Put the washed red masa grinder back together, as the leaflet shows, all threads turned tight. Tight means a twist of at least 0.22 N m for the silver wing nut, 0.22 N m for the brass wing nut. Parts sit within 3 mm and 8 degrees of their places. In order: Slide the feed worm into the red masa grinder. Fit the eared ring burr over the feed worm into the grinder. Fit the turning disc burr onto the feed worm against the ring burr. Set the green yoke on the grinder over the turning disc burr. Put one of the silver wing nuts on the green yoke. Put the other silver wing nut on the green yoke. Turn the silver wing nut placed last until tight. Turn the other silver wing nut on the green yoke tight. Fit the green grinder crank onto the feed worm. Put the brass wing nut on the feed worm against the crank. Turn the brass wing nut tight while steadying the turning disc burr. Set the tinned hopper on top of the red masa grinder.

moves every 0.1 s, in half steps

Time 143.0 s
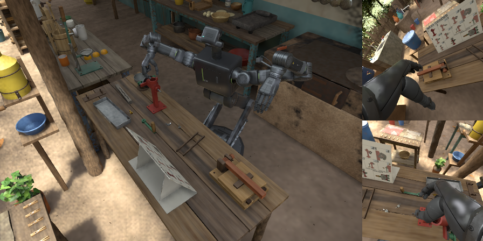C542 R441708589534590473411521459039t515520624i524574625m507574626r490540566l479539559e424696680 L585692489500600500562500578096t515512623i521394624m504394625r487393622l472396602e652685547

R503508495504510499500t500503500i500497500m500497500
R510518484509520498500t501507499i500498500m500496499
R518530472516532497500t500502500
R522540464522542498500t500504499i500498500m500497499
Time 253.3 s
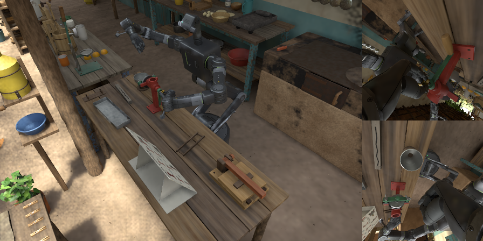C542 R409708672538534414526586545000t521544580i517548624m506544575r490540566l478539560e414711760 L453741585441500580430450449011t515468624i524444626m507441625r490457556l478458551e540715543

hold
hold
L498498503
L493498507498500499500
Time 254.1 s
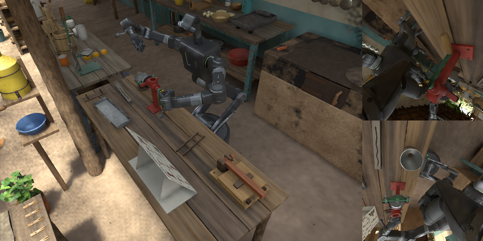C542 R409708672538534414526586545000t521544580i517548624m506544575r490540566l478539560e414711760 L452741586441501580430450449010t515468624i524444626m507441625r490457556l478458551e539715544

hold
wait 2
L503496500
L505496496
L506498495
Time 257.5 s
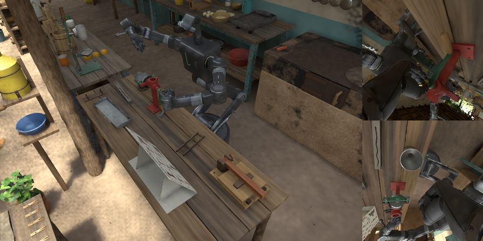C542 R409708672538534414526586545000t521544580i517548624m506544575r490540566l478539560e414711760 L452740587441500580431449449010t515467624i523444625m506441626r490457556l478458551e540715543

hold
Lt501489497i499506498m500506497
hold
hold
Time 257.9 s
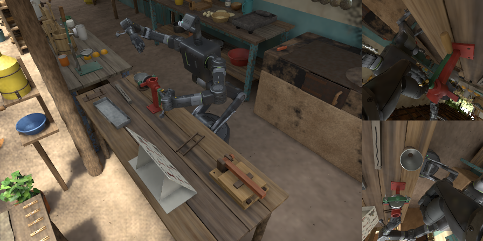C542 R409708672538534414526586545000t521544580i517548624m506544575r490540566l478539560e414711760 L452740587441500580430449449010t515468624i524444625m506441625r490457556l478458551e540716543

L503498500
L505498496
L506498495
L507498493
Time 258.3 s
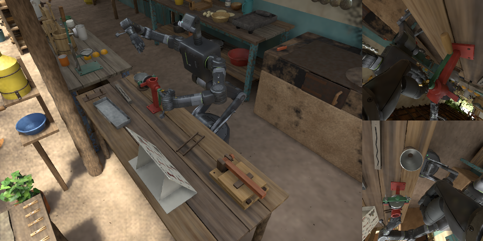C542 R408708672537534414526586545000t521544580i517548624m506544575r490540566l478539560e414711760 L453740586441500580430449449010t515468624i524444625m506441625r490457556l478458551e540716543

L507498493
hold
hold
hold
L500502503498500499500
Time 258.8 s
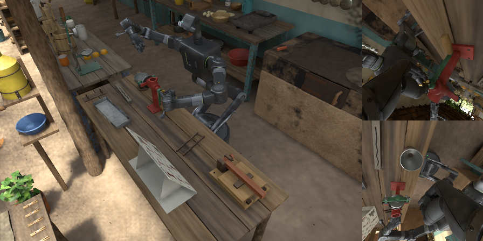C542 R409708672538534414526586545000t521544580i517548624m506544575r490540566l478539560e414711760 L453740585441500580431449449010t515468624i524444625m506441625r490457556l478458551e541716543

L498506506500498497500
L495504511
L494500513
hold
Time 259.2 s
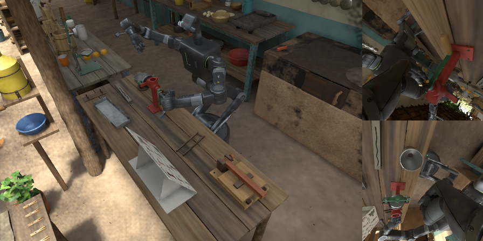C542 R409708672538534414526586545000t521544580i517548624m506544575r490540566l478539560e414711760 L452741586440501580430450448010t515468624i524444625m506441625r490457556l478458551e540716543

hold
L500498503
hold
L502498501
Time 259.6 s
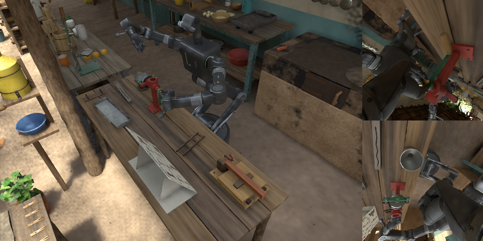C542 R409708672538534414526586545000t521544580i517548624m506544575r490540566l478539560e414711760 L452741587440501580430450448010t515468624i524444625m506441625r490457556l478458551e540716543

L499498504
L497498508
L496498509
L496498509498500503500
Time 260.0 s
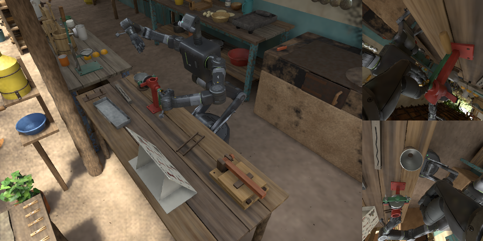C542 R409708672538534414526586545000t521544580i517548624m506544575r490540566l478539560e414711760 L451741588440501580430450448010t515468624i524444625m506441625r490457556l478458551e539716544

L498498506486500520500e506488499
L500498503471502538500
L500498503456502559500i499505499m500504499
L500498503443500577500
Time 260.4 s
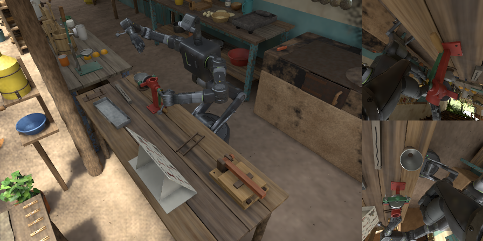C542 R409708672538534414526586545000t521544580i517548624m506544575r490540566l478539560e414711760 L450741589440501580441431457010t517468624i524444625m506442625r490457556l478458551e543714543

L500498503435500589500t498487496i499505498
L502498501433502592500e578496504
L502498501431502591500
L502496504435502586500
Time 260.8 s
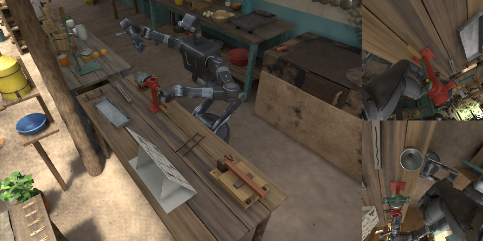C542 R409708672538534414526586545000t521544580i517548624m506544575r490540566l478539560e414710760 L450741588440501580505400505010t518468624i524444625m506442625r490457556l478458551e559714544

L502496504446502574500
L503498502460500557500t496488496
L507498497477500533500
L509498494
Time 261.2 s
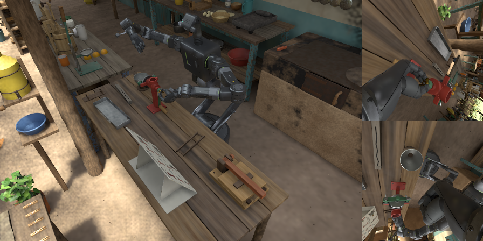C542 R409708672538534414526586545000t521544580i517548624m506544575r490540566l478539560e414711760 L450741588440501580544417534011t517468624i524443625m506441626r490457556l478458551e568717546

L508500496
L508500496
hold
hold
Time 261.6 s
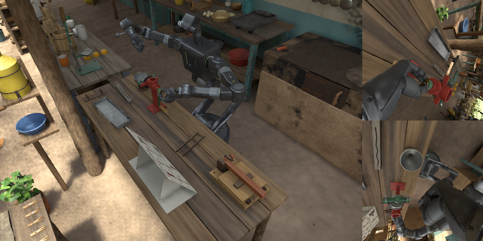C542 R408708672538534414526586545000t521544580i517548624m506544575r490540566l478539560e414711760 L451741588440501580545417534011t517467624i524443626m506441626r490457556l478458551e569717546

hold
L503500500
L502498501t497492498i499505499m500504498
Lt499497499i500502499m500501499
Lt500501500i500499500m500499500
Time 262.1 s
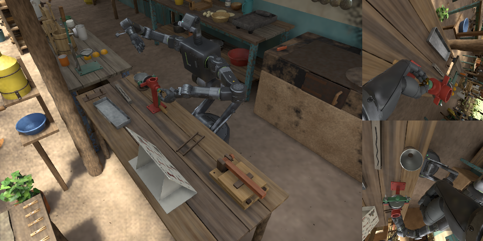C542 R409708672538534414526586545000t521544580i517548624m506544575r490540566l478539560e414711760 L451741588440501580544417534012t517468624i524442626m506440626r490457556l478458551e568717546

Lt500501500i500499500m500499500
Lt500502500i500498500m500498500
Lt500502500i500498500m500498500
Lt499505500i500493499m500494500r500501501l500501501
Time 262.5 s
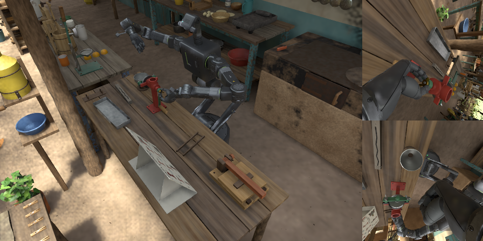C542 R409708672538534414526586545000t521544580i517548624m506544575r490540566l478539560e414710760 L451741588440501580544417534017t517470624i524439626m506437626r490457556l478458551e569717546

Lt499504500i499493499r500501502l500500503
Lt499501500i499495500m500497500r500500505l500501504
Lt499500500i500499500m500500499r500501504l501502506
Lr500502506
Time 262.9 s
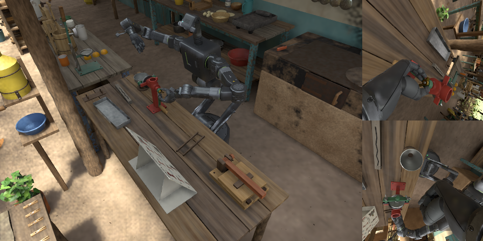C542 R409708672538534414526586545000t521544580i517548624m506544575r490540566l478539560e414711760 L451741588440501580544417534024t516473624i524433625m506434625r490459561l478460557e569717546

Lt499500500r500501505l501500502
Lr500501504l500500502
Lr500500502
hold
L503498500l501501501
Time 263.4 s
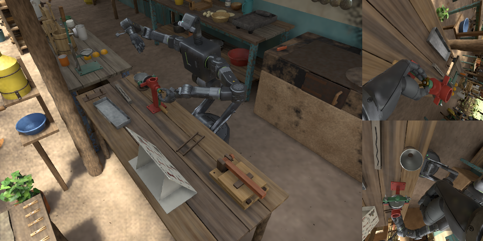C542 R409708672538534414526586545000t521544580i517548624m506544575r490540566l478539560e414711760 L451741588440501580544417534024t515473624i524434625m506434625r490460566l478460559e569717546

L509498491
L515498481
L521498473
L523498470
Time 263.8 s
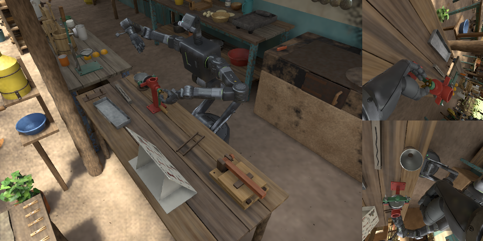C542 R409708672538534414526586545000t521544580i517548624m506544575r490540566l478539560e414711760 L454741584440501580544417534024t515473624i524434625m506434625r490460566l479461560e572717547

L517498480
hold
hold
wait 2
Li500499500
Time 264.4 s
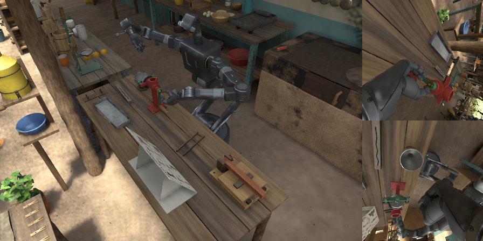C542 R409708672538534414526586545000t521544580i517548624m506544575r490540566l478539560e414711760 L455741582440501580544417534024t515473624i524434625m506434625r490460566l479461560e574717547

Lt515495500i501489501m500495502r500500502
Lt539476492i502465499m500481505r499500517l500501504
Lt549457477i502442486m500448500r496473548l496492529
Lt534444462i501443476m498425479r492422545l488458544
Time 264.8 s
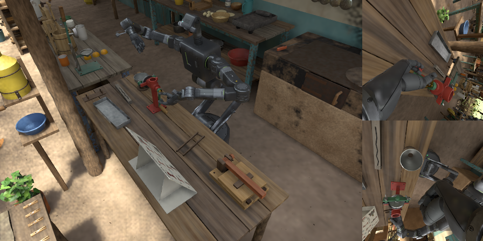C542 R409708672538534414526586545000t521544580i517548624m506544575r490540566l478539560e414711760 L455741582440501580544417534037t563442611i526385619m507395630r488449604l480458580e574717547

Lt501444456i500465479m498439473r494403514l479424523
Lt492466472i500485487r496426483l485427494
Lt489486489i500493493m499495496r500477488l494464486
Lt499501502i497507506m499509508r500497497l499489491
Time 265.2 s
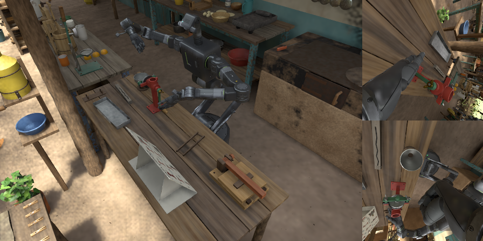C542 R409708672538534414526586545000t521544580i517548624m506544575r490540566l478539560e414711760 L455741582440501580544417534028t560399576i526360601m504351607r483363605l459383591e574717547

Lt496512509i491538524m499549521r501524513l500504503
Lt489526512i491572526m500590500r504567510l506539514
Lt477538507i495577513m502587466r507590476l515573496
Lt468544495i499550500m503551453r506567452l516568467
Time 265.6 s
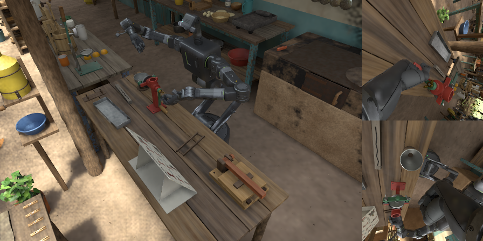C542 R409708672538534414526586545000t521544580i517548624m506544575r490540566l478539560e414711760 L455741582440501580544417534000t542430588i516437628m505450597r488449600l473442597e574717547

Lt475532493i501520497r503526455l505536461
Lt486515495i500504499l504508476
Lt493503496i500502499m500501494r500500493l504500493
R503500500499500502500 Lt498501498i500504499l501500495
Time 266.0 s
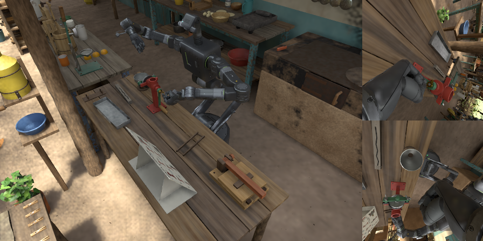C542 R409708672538534414526586545000t521544580i517548624m506544575r490540566l478539560e414711760 L455741582440501580544417534000t523454582i517449625m506456577r490460567l477462563e574717547

R504508488496496509500 L503496502499496492500t498502499
R506516475489494519500 L504492505500492483500l500499498
R510528458484490530500 L506486509500488473500
R512540445480488539500 L508484510499484467500
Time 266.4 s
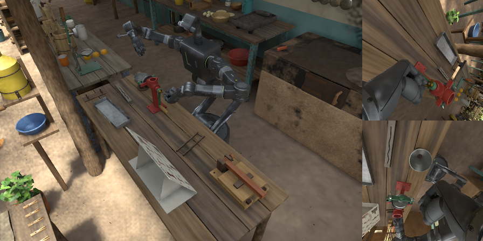C542 R410713665537532413509592538000t521544580i517548624m506544575r490540566l478539560e414712760 L456739583436510576529412537000t521455581i517452624m506456575r490460567l477461560e573715547

R514548434475484546500 L508482510499480463500
R513552429472484551500 L506482512499478460500e464466492
R513552429472484554500 L501484516499482467500e460462494
R513552429472486554500 L498488520499488477500e465474495
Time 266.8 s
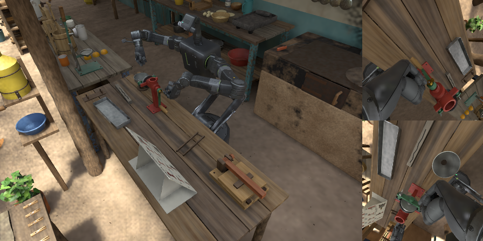C542 R413724650537528411471594518000t521544580i517548624m506544575r490540566l478539560e413716760 L456737585431528567501408540000t521456581i517452624m506456575r490460567l477461560e567709546

R516550428472486551500 L492490526501494488500e465480498
R520550426475486546500 L488494528e471488497
R532530427481490533500 L491494520500500500500e482494497
R541516431490496518500
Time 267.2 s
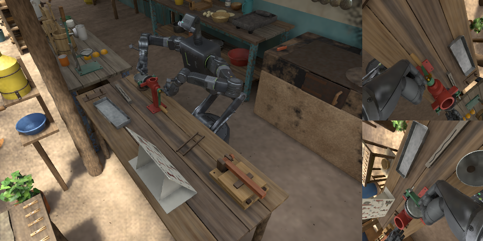C542 R418733635537524410445583500000t521544580i517548624m506544575r490540566l478539560e410720755 L454737590431530565497408540000t521456581i517452624m506456575r490460567l477461560e561706545

R536502445
R528498461e481496455
R520498475
R516498484
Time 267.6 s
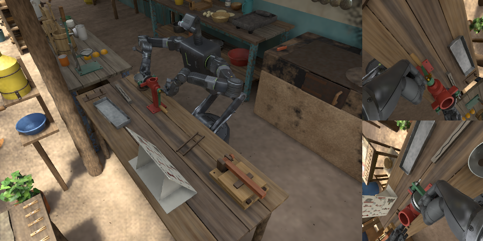C542 R423733627537524410444583499000t521544580i517548624m506544575r490540566l478539560e406720744 L454736589431530565497408539000t521456581i517452624m506456575r490460567l477461560e561706545

R509500491i500499500
hold
Ri500501500
hold
hold
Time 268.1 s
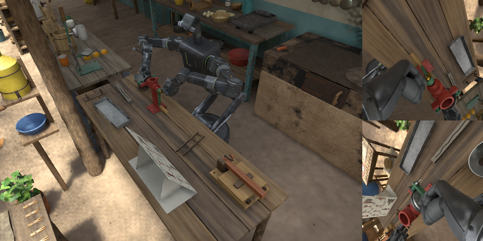C542 R423733627536524410444583499000t521544580i518546624m506544575r490540566l478539560e405721743 L454736590431530565497408540000t521456581i517452624m506456575r490460567l477461560e561706545

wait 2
L504498498
Ri499503501
hold
R508498496
Ri499504501
L506506502
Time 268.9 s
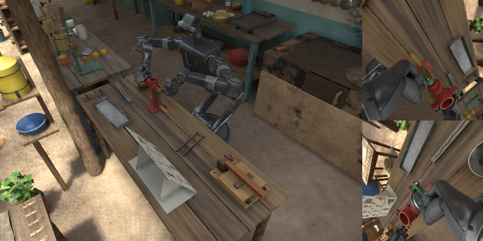C542 R423733627536524410444583499000t521544580i517547624m506544575r490540566l478539560e405721743 L454736590431530565497408540000t521456581i517452624m506456575r490460567l477461560e561706545

L513518506
L514528508
Ri499505502 L509532504
L502530497
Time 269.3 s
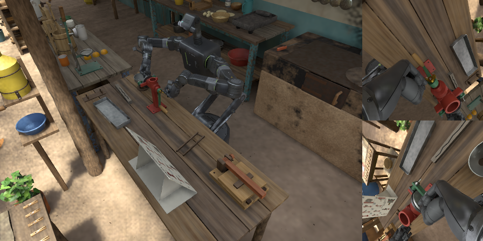C542 R423733627536524410444583499000t521544580i517547624m506544575r490540566l478539560e405721743 L455741591431530565498408540000t521456581i518455623m506456575r490460567l477461560e562708545

L492526490
L483516483i499496501
Ri500502501 L475504480i499496501
L473490479i499497501
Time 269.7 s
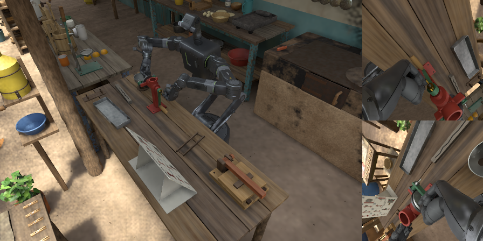C542 R423733627536524410444583499000t521544580i517548625m506544575r490540566l478539560e405721743 L452745588431530566497408540000t521456581i518455623m506456575r490460567l477461560e560709544

Ri499503501 L477476481
L481468485i500497501
L490462490
L501462498i500503499
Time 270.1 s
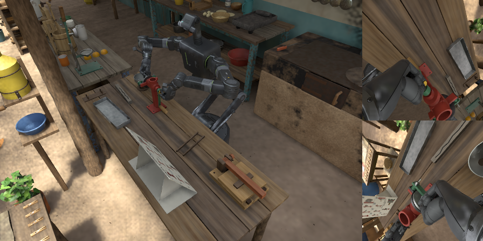C542 R423733627536524410444583499000t521544580i517547624m506544575r490540566l478539560e405721743 L448740586431530565497408539000t521456581i517447626m506456575r490460567l477461560e556708544

Ri499504501 L513466506i501507498
L522476513i501506498
L529488518i501507498
Ri499505502 L532504520i501507498
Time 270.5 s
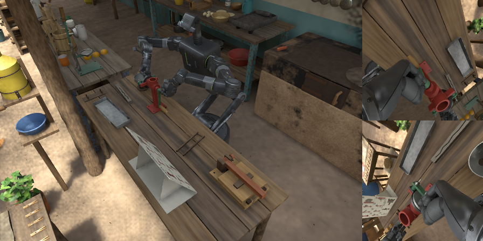C542 R423733627536524410444583499000t521544580i517547624m506544575r490540566l478539560e405720743 L450736587430530565497408540000t521456581i517448626m506456575r490460567l477461560e559706544

L531516519i501507498
L525528517i500502499
Ri499503501 L516536509e509504501
L506536502i499499500
